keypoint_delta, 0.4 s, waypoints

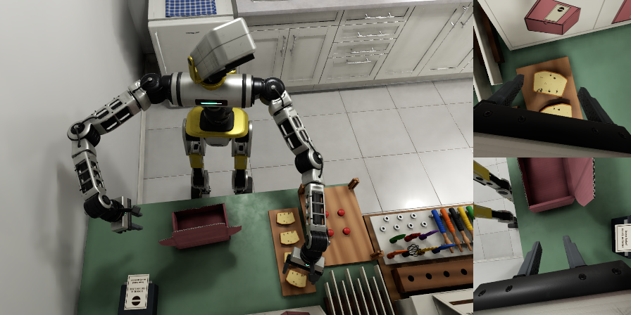R -343 1083 340, 34 94 6, 19 0 -98, 40. L 243 1187 171, -14 92 -37, -94 0 34, 98. Base. Camera 1266, 1 87 49, 100 -1 0

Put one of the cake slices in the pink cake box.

R500500500 L500551499501500500501500500 B500500500
